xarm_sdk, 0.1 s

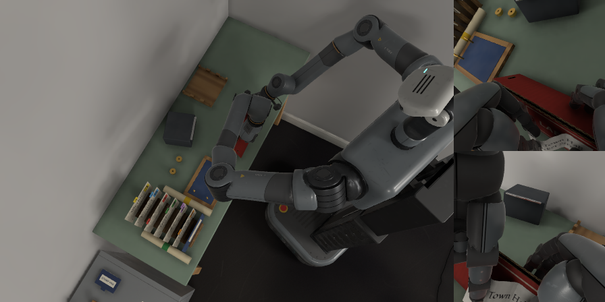R 493 97 837, -25 32 -91, 78 63 0, 45, tips 17 14 124, 26 77 125, 6 76 124, -15 73 121. L 435 125 857, -9 -40 -91, -2 -91 41, 0, tips 16 -36 123, 24 -55 125, 6 -44 64, -13 -42 58. Base. Camera 100 537 2267, 23 -19 -95, -66 -76 -1
right.set_servo_cartesian([493.0, 96.6, 837.4, 179.7, -24.3, 128.9])
right.set_gripper_position(400)
right.move_thumb(17.3, 14.5, 123.5)
right.move_index(26.2, 76.6, 124.9)
right.move_middle(5.6, 75.7, 124.5)
right.move_ring(-14.9, 72.9, 121.4)
left.set_servo_cartesian([435.2, 125.3, 856.6, 156.0, 4.1, -3.2])
left.set_gripper_position(0)
left.move_thumb(16.2, -35.7, 123.2)
left.move_index(24.2, -55.0, 124.9)
left.move_middle(5.6, -44.4, 64.4)
left.move_ring(-13.5, -42.4, 57.7)
base.move(0.0, 0.0, 0.0)

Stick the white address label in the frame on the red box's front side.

right.set_servo_cartesian([492.8, 96.7, 836.9, 179.7, -24.4, 128.9])
right.set_gripper_position(268)
right.move_thumb(17.4, 22.5, 122.8)
right.move_index(26.0, 73.2, 124.5)
right.move_middle(5.6, 72.5, 123.9)
right.move_ring(-14.8, 71.5, 120.9)
left.set_servo_cartesian([435.3, 126.7, 856.5, 155.9, 4.1, -3.2])
left.set_gripper_position(46)
left.move_thumb(17.2, -31.7, 123.2)
left.move_index(25.2, -62.0, 123.9)
left.move_middle(5.6, -44.8, 69.5)
left.move_ring(-13.5, -40.4, 64.7)
